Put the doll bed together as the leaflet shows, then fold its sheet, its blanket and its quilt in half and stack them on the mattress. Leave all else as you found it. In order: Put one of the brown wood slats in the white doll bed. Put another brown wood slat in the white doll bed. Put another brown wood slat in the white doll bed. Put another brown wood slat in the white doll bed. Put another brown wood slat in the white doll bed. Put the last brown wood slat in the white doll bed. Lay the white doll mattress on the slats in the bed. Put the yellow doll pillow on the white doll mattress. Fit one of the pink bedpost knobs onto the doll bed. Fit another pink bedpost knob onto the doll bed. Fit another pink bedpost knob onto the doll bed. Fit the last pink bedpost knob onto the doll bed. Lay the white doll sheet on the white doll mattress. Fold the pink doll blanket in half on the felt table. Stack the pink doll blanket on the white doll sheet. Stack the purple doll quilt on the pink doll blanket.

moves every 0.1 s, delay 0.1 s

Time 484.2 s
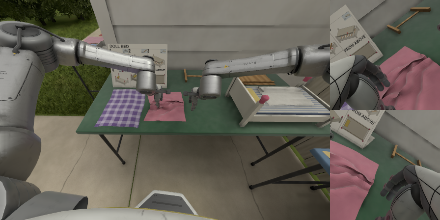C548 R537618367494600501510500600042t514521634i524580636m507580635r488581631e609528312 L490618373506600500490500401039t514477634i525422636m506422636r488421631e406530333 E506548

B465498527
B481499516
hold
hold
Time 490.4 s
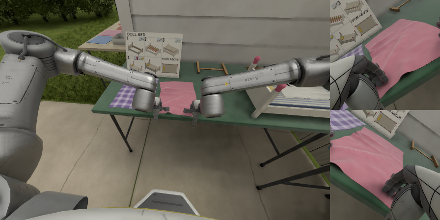C548 R536624350494600501511499599066t512510634i524592636m506592635r488593631e612532311 L488625355506600500489501401066t512491634i525408636m506408635r488408631e405534333 E506548

R499502493 L498502493m500504500
R499502491 L498502490
R499502488m500495500 L498502488
R499502485 L498502486
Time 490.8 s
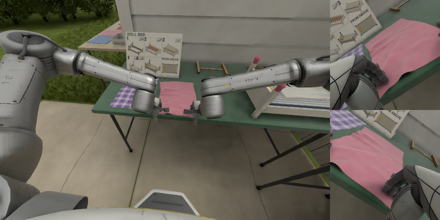C548 R536624348494600502511499599066t512510634i524592636m506592635r488593631e612532311 L488625354506600500489501401067t512491634i525408636m506407635r488408631e405535333 E506548

R499502485m500494499e499500501 L498502485
R498502485m500494499 L498502485m500506500
R498502487 L498502486
R499501490 L499502489m500507500
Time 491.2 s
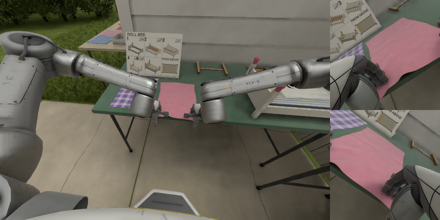C548 R536625343494600501511499599066t512510634i524592636m507592635r488593631e611532311 L487625349506600500490501401067t512491634i525408636m506407635r488408631e404535333 E506548

R499501493 L499501492
R499499495 L499499495
R500496496 L500497497m500507499
R500494498501500500500 L500495498500500500500
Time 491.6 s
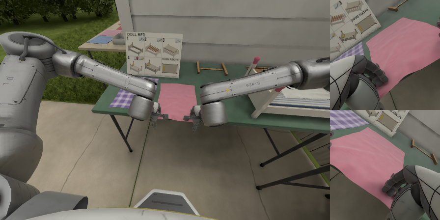C548 R535625340494600501511500599065t512510634i524592636m507590635r488593631e611532311 L487625345506600500490501401066t512491634i525408636m507410636r488408631e404535333 E506548

R500494499502500500500m500503501 L500494498502500500500m500497500e501495500
R500496499504500499500m500505501 L499496499505500500500m500495501e504497501
R500498500506500498500 L499498500506500501500m500495501
R500500501508500498500 L499499501508500500500
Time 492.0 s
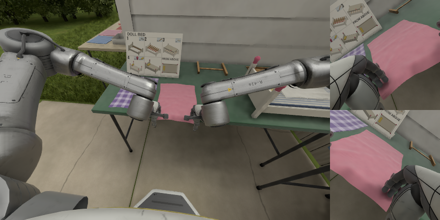C548 R535622340495600504511496599065t512510634i524592636m507590635r488593631e611531311 L487623345506600503490504401065t512491634i525408636m507411635r488408631e405533333 E506548

R500501502509500498500 L499501502509500500500
R500502502509500498500 L499503503509500500500
R500503502509500498500 L500504503509500500500
R500504503509501498500 L500504503510500501500
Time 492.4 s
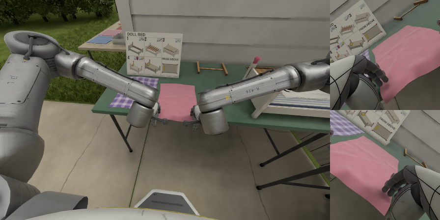C548 R535623342497599516510484598066t512510634i524592636m507592636r488593631e609534313 L486623347506599515489516402066t512491634i525408636m507408636r488408631e407536334 E506548

R501504504509501498500 L499504503510500501500
R501505504509500497500 L499504504509499500500
R501505504508500497500 L499504504508499500500
R500504504508500498500 L499504504508500500500
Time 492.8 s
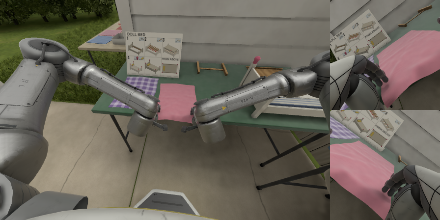C548 R536625344501596529510471595066t512510634i524592636m507592636r488593631e606539315 L486625350505596529490529405066t512491634i525408636m507408636r488408631e410540336 E506548

R500503504507501499500e492507505 L500504504507500500500e508507503
R500503503506501499500e483497509 L501504503506499500500e522493506
R500503503506500498500e475488512 L500503503506499500500e533480508
R501503503505500499500e472484512 L500502503505500500500e534478506
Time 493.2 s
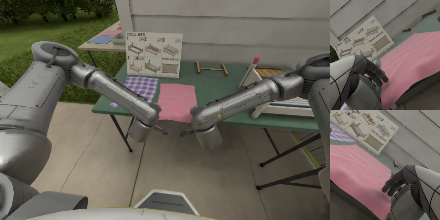C548 R536626346503592538510462592066t512510634i524592636m507592636r488593631e602541318 L486627352505592538490538408066t512491634i525408636m507408636r488408631e415542338 E506548

R501501503504501499500e473484510 L499501503504500501500e531483504
R501500501e480489507 L499500502503500501500e520488502
R500500500501500499500e489494504 Le512494500
hold
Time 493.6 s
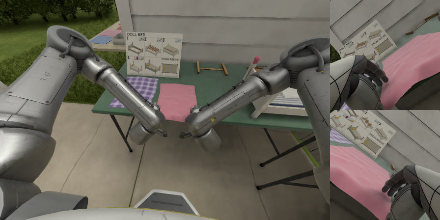C548 R537628348504589545510455589066t512510634i524592636m507592636r488593631e591534322 L486628354505589545490545411066t512491634i525408636m507408636r488408631e427534339 E506548

hold
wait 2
R500499499
R500498499
Re501500499 Le498502498
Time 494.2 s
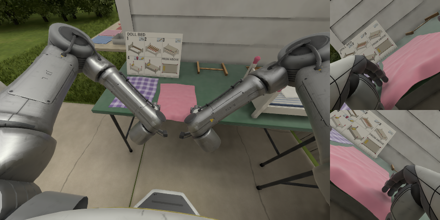C548 R537628349505589545510455589066t512510634i524592636m507592636r488593631e590534323 L486628354505589545490545411066t512491634i525408636m507408636r488408631e429533340 E506548

Re502502497 Le498502498
Re503502496 L499498499e497501497
Re503502496 Le495501496
Re504502495 Le496502496
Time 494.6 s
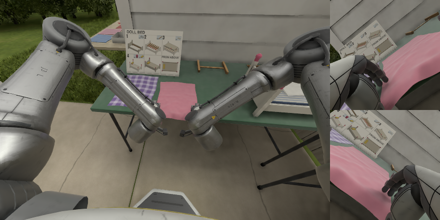C548 R537624348505589545510455589066t512510634i524592636m507592636r488593631e591530322 L486624354505589545490545411066t512491634i525408636m507408636r488408631e428530339 E506548

Re504502495 Le496503496
Re503502495 Le496502496
Re503502495 Le496503496
Re503503495 L500500500e496503496
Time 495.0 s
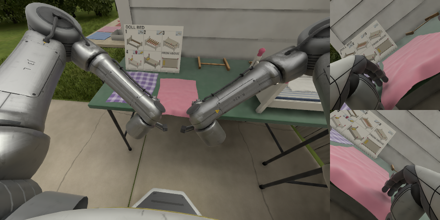C548 R537615348505589545509455589066t512510634i524592636m507592636r488593631e592523320 L486616354505589545490545411066t512491634i525408636m507408636r488408631e426522337 E506548

Re503503495 Le496503495
R500500499e503503494 Le496503495
R500500500e503503494 Le496503495
Re503502496
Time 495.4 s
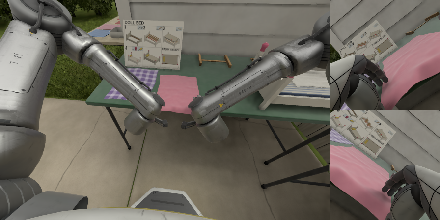C548 R537609349505589545509455589066t512510634i524592636m507592636r488593631e593517318 L486609354505589545490545411066t512491634i525408636m507408636r488408631e424516335 E506548

hold
hold
hold
hold
